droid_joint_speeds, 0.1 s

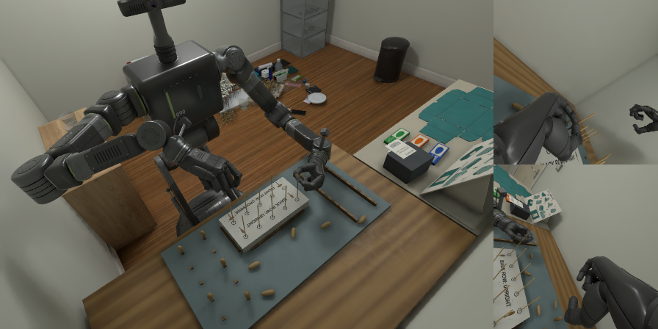R joints 99 53 -80 120 -115 59 -146, 490 -120 297, 33 5 -94, 74 61 29, 19, tips 16 23 106, 17 70 107, 6 44 74, -10 40 66, -21 39 59. L joints 20 26 -14 85 124 -50 7, 507 118 156, -14 -98 15, -99 14 -3, 0, tips 18 -39 106, 19 -52 108, 7 -44 64, -10 -41 58, -22 -41 52. Torso joints 303. Base. Camera 929 -308 878, -59 35 -72, 60 80 -10

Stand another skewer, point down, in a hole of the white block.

[0.00, 0.00, 0.00, 0.00, 0.00, 0.00, 0.00, 0.80, 0.000, 0.000, 0.000, 0.000, 0.000, 0.000, 0.000, 0.000, 0.000, 0.000, 0.000, 0.000, 0.000, 0.000, 0.000, -0.03, -0.04, 0.02, -0.08, 0.01, -0.05, -0.10, 1.00, 0.000, 0.000, 0.000, 0.000, 0.000, 0.000, 0.000, 0.000, 0.000, 0.000, 0.000, 0.000, 0.000, 0.000, 0.000, 0.000, 0.000, 0.000, 0.00]
